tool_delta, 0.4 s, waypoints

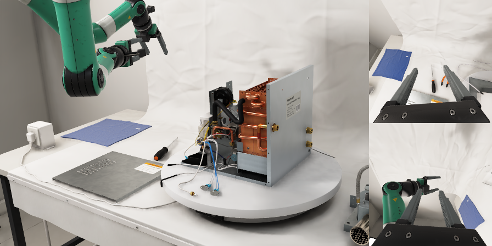R -170 200 1522, 34 0 94, 0 100 0, 44. L -129 249 1749, 22 77 60, 94 0 -34, 68. Base. Camera 689, -2 30 95, 100 6 0

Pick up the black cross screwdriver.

R500613500 L427500587 B500500500
